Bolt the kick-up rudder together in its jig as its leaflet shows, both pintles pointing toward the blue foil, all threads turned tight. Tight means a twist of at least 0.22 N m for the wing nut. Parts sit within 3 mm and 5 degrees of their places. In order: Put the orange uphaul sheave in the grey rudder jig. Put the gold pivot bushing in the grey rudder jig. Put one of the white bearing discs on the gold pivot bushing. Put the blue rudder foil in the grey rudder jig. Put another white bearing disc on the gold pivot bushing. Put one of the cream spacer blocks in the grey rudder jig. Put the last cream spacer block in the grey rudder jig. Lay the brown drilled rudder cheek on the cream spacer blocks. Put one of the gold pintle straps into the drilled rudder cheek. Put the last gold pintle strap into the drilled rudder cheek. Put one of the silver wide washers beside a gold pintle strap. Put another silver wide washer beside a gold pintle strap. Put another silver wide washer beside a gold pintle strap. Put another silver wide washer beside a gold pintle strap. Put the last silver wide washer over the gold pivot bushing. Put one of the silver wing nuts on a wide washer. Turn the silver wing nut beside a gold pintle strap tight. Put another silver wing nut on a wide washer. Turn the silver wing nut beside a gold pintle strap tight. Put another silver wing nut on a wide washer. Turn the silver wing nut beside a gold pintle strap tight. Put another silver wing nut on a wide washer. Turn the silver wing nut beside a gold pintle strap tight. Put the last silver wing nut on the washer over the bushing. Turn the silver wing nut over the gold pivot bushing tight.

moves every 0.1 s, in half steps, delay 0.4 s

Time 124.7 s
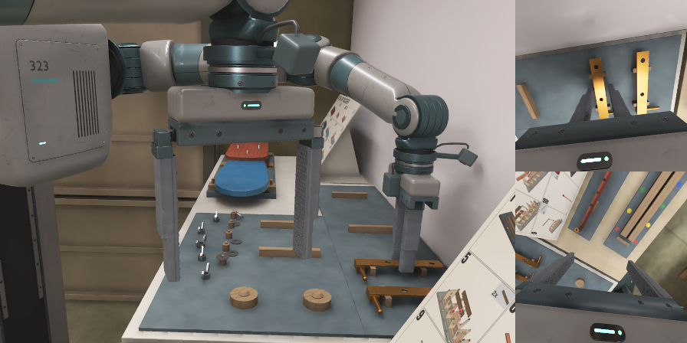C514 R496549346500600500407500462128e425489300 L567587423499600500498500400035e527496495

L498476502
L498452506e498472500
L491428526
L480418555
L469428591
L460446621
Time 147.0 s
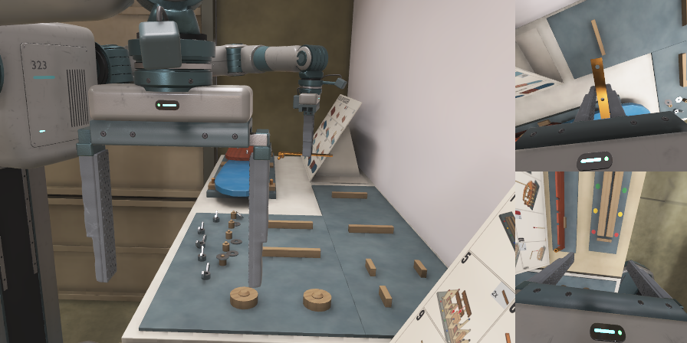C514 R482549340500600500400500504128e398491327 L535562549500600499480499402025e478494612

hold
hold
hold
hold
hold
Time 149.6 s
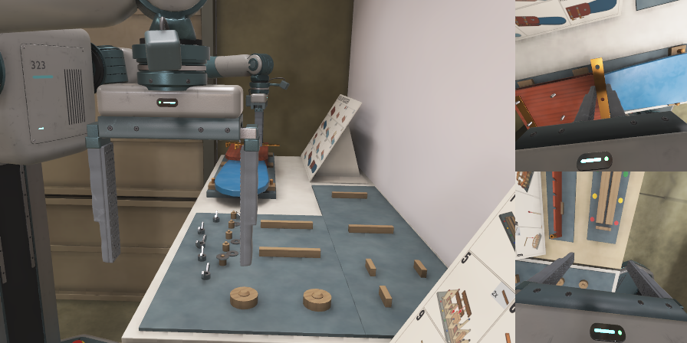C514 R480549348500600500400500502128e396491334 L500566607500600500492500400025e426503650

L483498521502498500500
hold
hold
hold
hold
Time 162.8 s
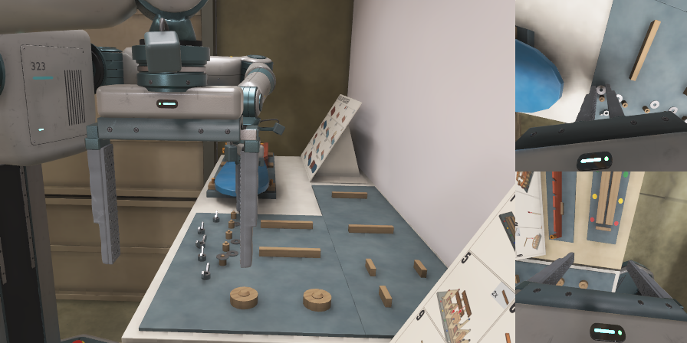C514 R480549348500600500400500502128e396491334 L493586493500600500539500408022e497505576

L510482658
L510486658
L510486658502502500500
L510486658
L508486660502502500500
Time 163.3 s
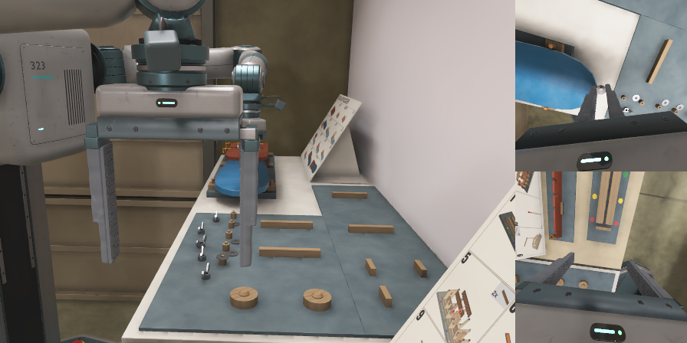C514 R480549348500600500400500502128e396491334 L494575514500600499538499408022e489496596

L508488660
L508488658500502500500
L508490658
L510490658502502500500
L510492660502502500500
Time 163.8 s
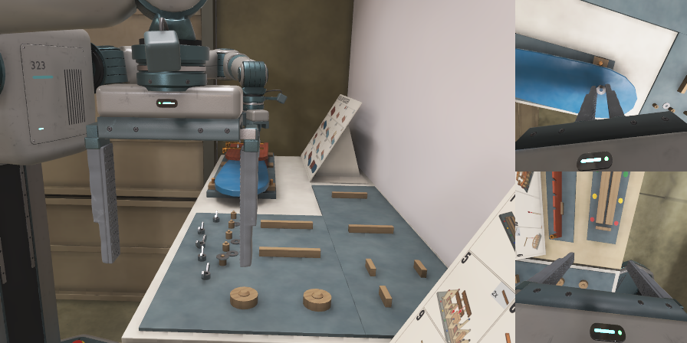C514 R480549348500600500400500502128e396491334 L497573544500600499537499407022e470498622

L510492660
L508492660502502500500
L508492658502502500500
L508492658
L510492658502502500500
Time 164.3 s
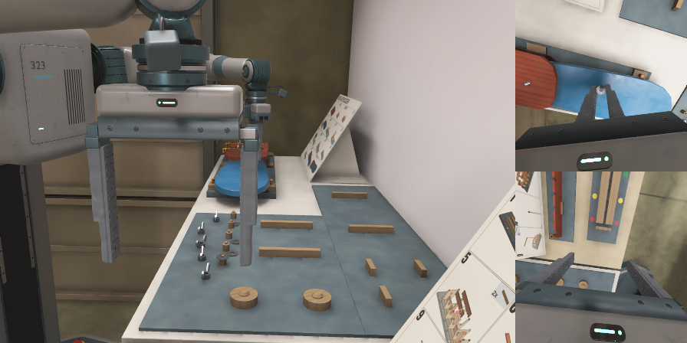C514 R480549348500600500400500502128e396491334 L499571574500600499536499407022e448501640

L510492660
Re504500500 L510492660502502500500e445512518
L508492660502502498500
L508494658
L508494658502502498500
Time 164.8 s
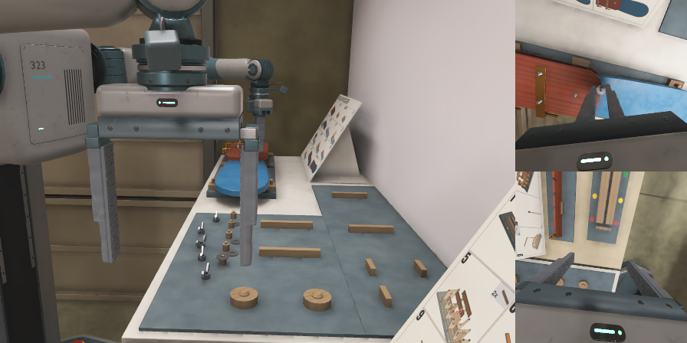C514 R480549348500600500400500502128e396491334 L501570601499600499535499406022e430503649

L510494658502502500500
L510494658
L510494654502502500500
L511494648
L509494630504502498500
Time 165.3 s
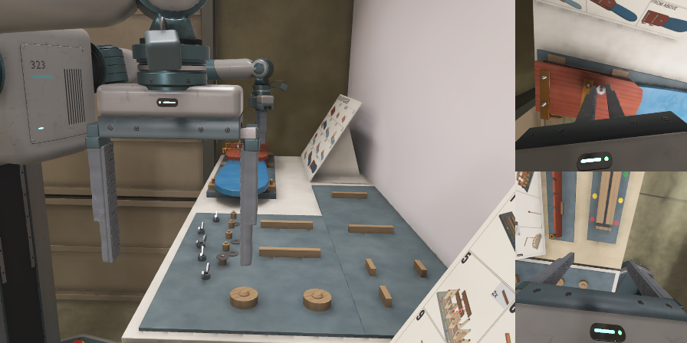C514 R480549348500600500400500502128e396491334 L503569635500600499534499406022e420505652

L506494604504502498500
L503494572
L502494542
L501496518
hold
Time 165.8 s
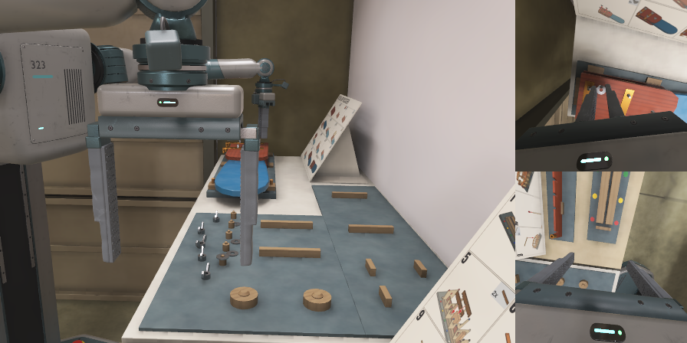C514 R480549348500600500400500502128e396491334 L505568663499600498532499405022e421504652

hold
hold
hold
hold
L498496496
L498496494
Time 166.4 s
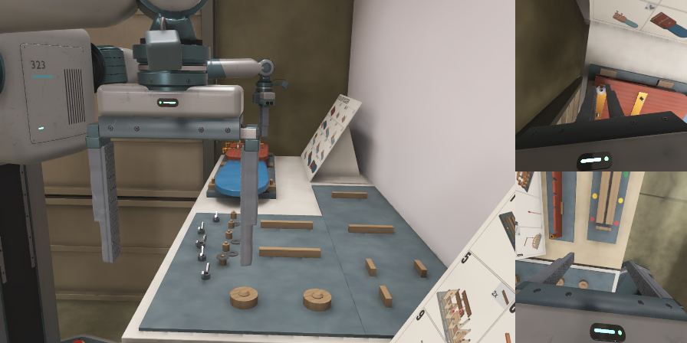C514 R480549348500600500400500502128e396491334 L506568670500600500532500405022e423503651

hold
hold
L496496498
hold
hold
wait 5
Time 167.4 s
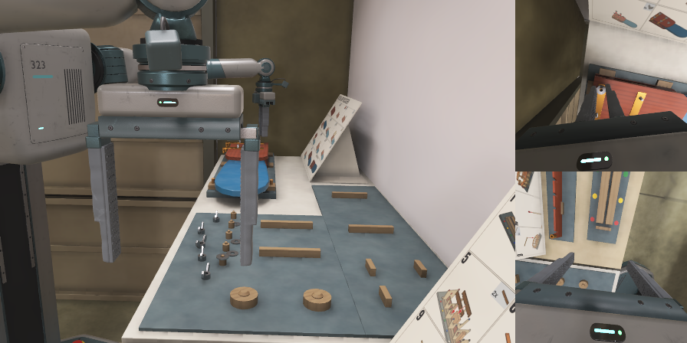C514 R480549348500600500400500502128e396491334 L506568670500600500532500405022e423503651

L496498498
L486500496
L474506491
L472512491e478510503
L478518493e484512503
L488522496
L496524498
L498524498
L496522500
L496514500
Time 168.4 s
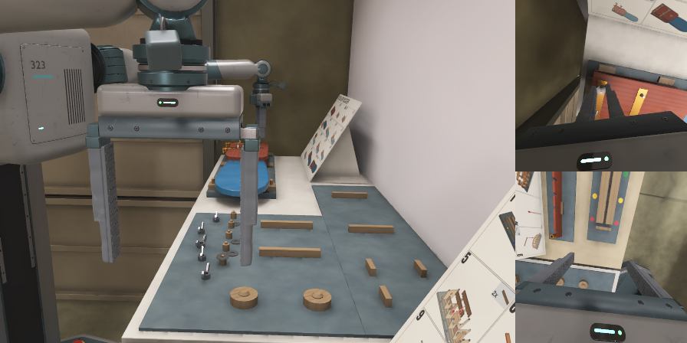C514 R480549348500600500400500502128e396491334 L503570669500600500532500405022e419505652

hold
hold
L498498498
hold
hold
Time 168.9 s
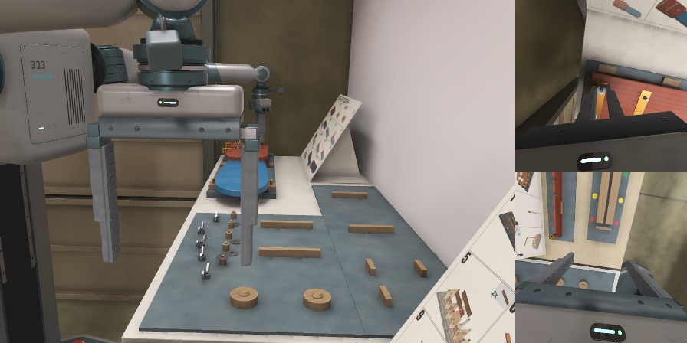C514 R480549348500600500400500502128e397491334 L502575669500600500532500405022e419505652

L498498498500500500513
hold
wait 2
L498486500
L498466500
L497446480500506500500
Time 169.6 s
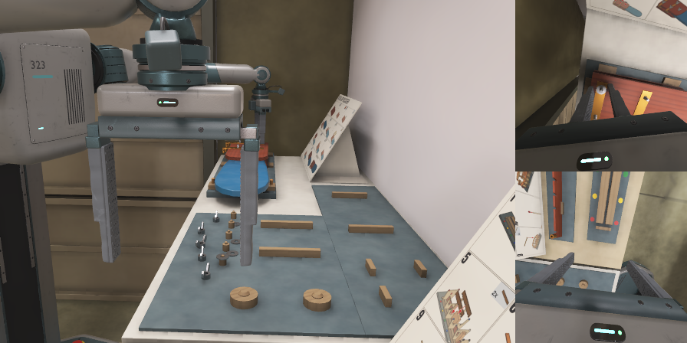C514 R480549348500600500400500502128e397491334 L502575669500600500532500405035e419505652

L494436446500518500500
L489446408500532500504
L488466378500542500500
L485486359500550500500
L485500347500552502500
L486506343500554502500
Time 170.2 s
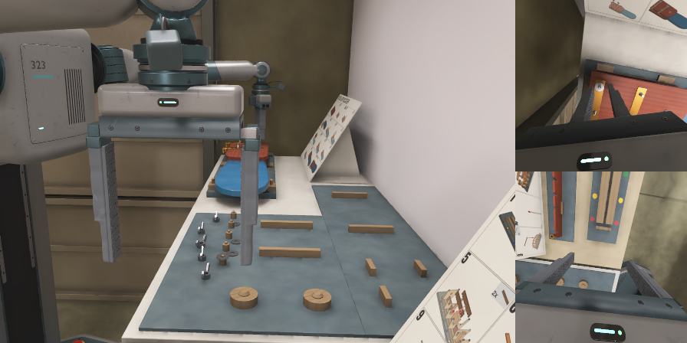C514 R480549349500600500400500502128e397491334 L502569666500600500529500404035e418505652

L486510341498554502500e520500493
L486510341498554500500e530502491
L484510341498554500500
L484512341498554500500
L484512341498554502500
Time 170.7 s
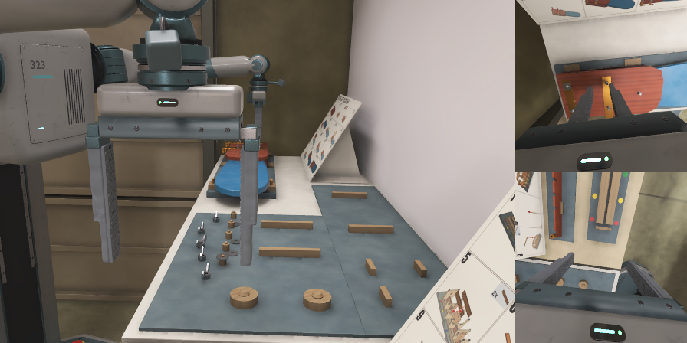C514 R480549348500600500400500502128e397491334 L500566641500600501499501400039e416505653

L486512341498554502500
L486512341498554502500
L486512341498554500500
L484512341498554500500
L484510343498554500500
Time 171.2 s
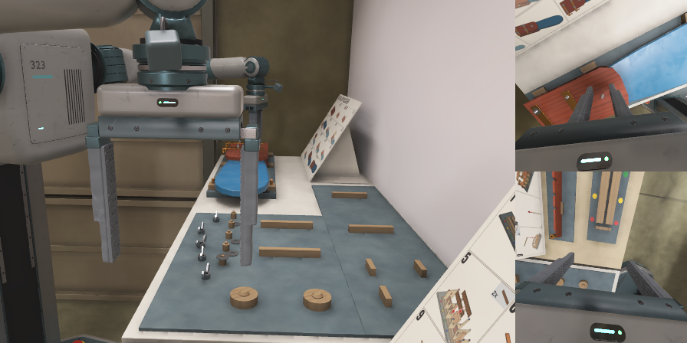C514 R480549348500600500400500502128e397491334 L498568612500600501465501406039e423504651

L484510343498554502500e610484442
L486510343498554502500e617482432
L486512343498554502500e621480422
L486512343498554500500
L486510343498554500500
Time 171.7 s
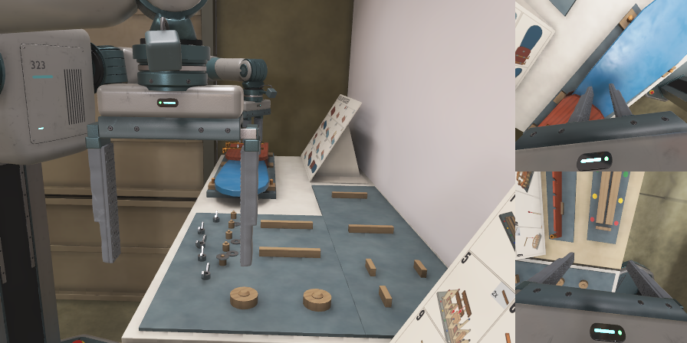C514 R480549348500600500400500502128e397491334 L496571582500600501434501424039e439502645

L484510345498554500500
L484510345498554500500
L484510345498554500500e611492372
L486510343498554500500
L486510343498552500500
